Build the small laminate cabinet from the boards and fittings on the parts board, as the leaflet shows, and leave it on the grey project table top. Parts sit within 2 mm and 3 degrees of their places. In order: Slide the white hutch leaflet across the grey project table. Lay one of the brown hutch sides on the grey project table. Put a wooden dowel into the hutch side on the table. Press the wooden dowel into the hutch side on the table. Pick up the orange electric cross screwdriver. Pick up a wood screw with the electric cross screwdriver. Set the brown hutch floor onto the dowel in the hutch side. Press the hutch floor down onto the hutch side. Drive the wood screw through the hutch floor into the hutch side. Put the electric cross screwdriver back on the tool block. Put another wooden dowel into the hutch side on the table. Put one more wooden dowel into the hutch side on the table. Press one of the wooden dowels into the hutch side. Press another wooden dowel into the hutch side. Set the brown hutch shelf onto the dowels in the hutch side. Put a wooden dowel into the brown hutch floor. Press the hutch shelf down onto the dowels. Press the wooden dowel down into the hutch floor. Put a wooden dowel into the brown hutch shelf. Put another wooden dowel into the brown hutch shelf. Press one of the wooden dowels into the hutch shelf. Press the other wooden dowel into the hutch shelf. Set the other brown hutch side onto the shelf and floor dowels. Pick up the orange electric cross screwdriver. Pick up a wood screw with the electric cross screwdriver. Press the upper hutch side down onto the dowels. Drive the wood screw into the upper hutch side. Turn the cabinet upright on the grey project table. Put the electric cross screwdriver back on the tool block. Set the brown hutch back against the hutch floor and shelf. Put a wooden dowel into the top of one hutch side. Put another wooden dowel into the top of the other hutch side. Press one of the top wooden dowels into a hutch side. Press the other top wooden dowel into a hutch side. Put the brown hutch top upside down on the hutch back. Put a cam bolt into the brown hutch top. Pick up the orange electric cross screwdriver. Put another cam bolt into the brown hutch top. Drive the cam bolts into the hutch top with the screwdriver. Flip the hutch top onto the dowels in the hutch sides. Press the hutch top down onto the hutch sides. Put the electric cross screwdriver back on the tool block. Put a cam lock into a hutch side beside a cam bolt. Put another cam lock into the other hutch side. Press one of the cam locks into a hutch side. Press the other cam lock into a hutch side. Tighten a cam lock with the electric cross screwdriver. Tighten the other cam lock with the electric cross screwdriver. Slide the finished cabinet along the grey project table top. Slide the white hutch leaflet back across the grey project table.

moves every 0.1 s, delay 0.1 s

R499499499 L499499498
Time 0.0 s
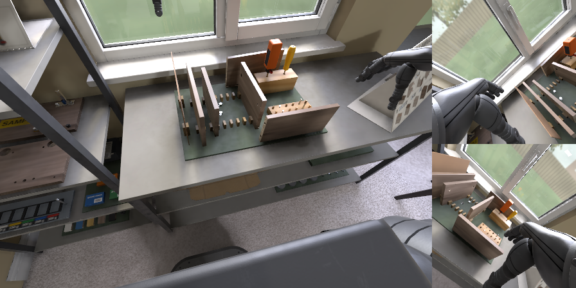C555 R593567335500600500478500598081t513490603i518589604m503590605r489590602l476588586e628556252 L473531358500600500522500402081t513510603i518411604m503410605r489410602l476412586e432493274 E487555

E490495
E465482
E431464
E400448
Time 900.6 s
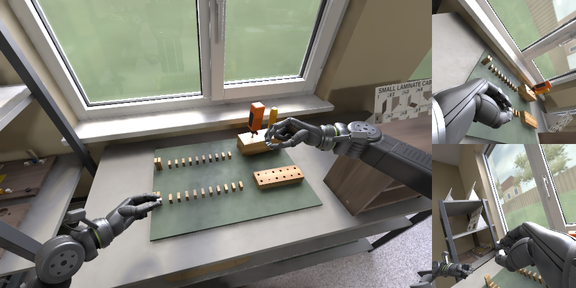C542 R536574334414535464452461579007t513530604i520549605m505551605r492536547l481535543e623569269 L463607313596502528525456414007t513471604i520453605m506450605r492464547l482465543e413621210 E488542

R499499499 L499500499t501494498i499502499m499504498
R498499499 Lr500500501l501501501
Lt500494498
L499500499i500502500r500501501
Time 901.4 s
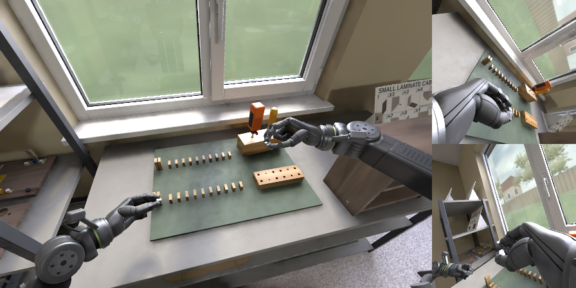C542 R536574334414535464452461579007t513530604i520549605m505551605r492536547l481535543e623569269 L463607313596502528525456414007t513471604i520452606m505450605r492465548l482466544e413621210 E488542

R500482498e500485500 L500482499e501483500
R499473498e500476500 L500473499i499503499e500475501
R499467498e500471501 L500467498t499493498e499473502
R499468499e500472501 L499468499e499473502
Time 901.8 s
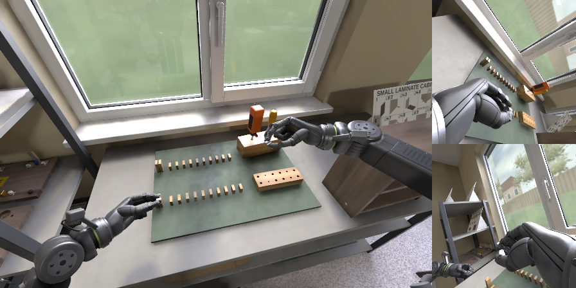C542 R536574334414535464452461579007t513530604i520549605m505551605r492536547l481535543e623569269 L463606313596502528526456414007t513471604i520453606m505450605r492465548l482466544e413621210 E488542

R500470499e500473501 L499470499e500473501
R500472499e500473500 L499472499e500473501
R500474499e500474500 L500474499e500473500
R500480498e499477500 L500480499e501474498
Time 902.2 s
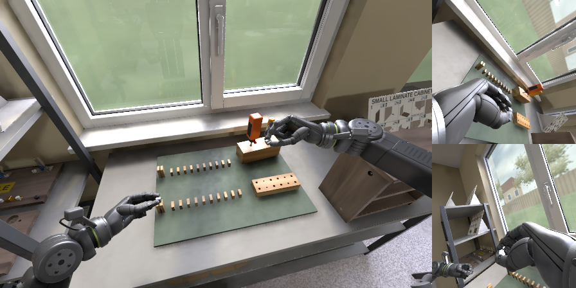C542 R536572334414536464452462579007t513530604i520549605m505551605r492536547l481535543e623569269 L462605313596502527526456414007t512471604i520453606m505450605r492465548l482466544e413621211 E488542

Rt499507498i499496499m501497499 Lt500492498i499503499r499499499l500500499e501483498
Lm500505499
Lm500505498l500499499
R499498499
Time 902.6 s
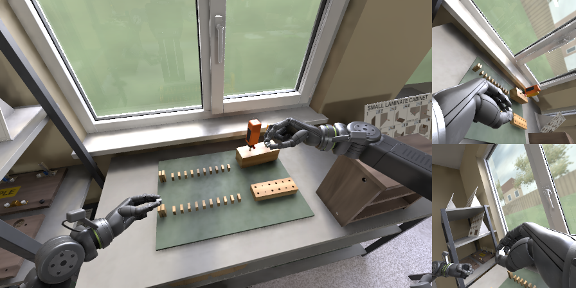C542 R536574334414535464452461579007t512530604i520548605m506551605r492536547l481535543e623570269 L463607313596502528525456414007t512471604i519453606m505450605r491464548l482466543e413621210 E488542

R499498499
hold
Rt501508498
B499498500
